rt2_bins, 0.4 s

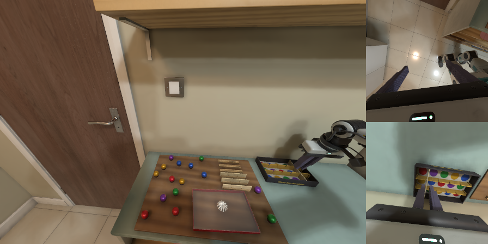R 327 -695 58, 22 -12 -97, 46 89 0, 14. L 271 399 196, 0 0 -100, 0 -100 0, 128. Base. Head -21 30. Camera 155 -33 530, 81 -31 -50, -36 -93 0

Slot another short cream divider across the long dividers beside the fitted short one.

0 146 180 149 128 129 201 227 128 128 128 128 128 128 0 128 128 128 128 128
